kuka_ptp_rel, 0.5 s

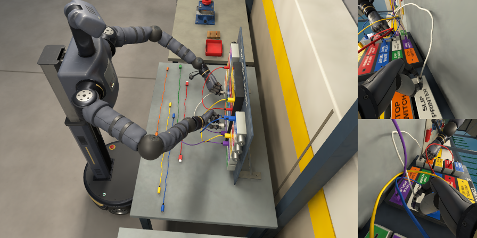R joints 87 39 -119 97 -14 -22 39, 650 -110 141, 85 -8 -52, 9 100 -1, 5, tips 16 32 124, 16 59 125, 6 45 62, -11 43 56, -22 41 51. L joints 64 42 -91 68 -26 19 30, 699 191 77, 81 -9 -58, 10 100 -2, 4, tips 14 -33 123, 16 -61 125, 7 -45 62, -11 -43 56, -22 -41 50. Torso joints 738. Base. Camera 435 -960 1260, 0 62 -78, 100 -1 0

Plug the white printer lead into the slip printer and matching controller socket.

R: PTP_REL {A1 -0.21, A2 -0.22, A3 0.18, A4 -0.51, A5 -0.07, A6 0.23, A7 0.03}
R: GRIP(0.0)
L: PTP_REL {A1 0.00, A2 0.06, A3 0.00, A4 0.09, A5 -0.01, A6 -0.04, A7 0.01}
L: GRIP(0.0)
L: SET_thumb({thumb_x 1.5, thumb_y 0.2, thumb_z 0.1})
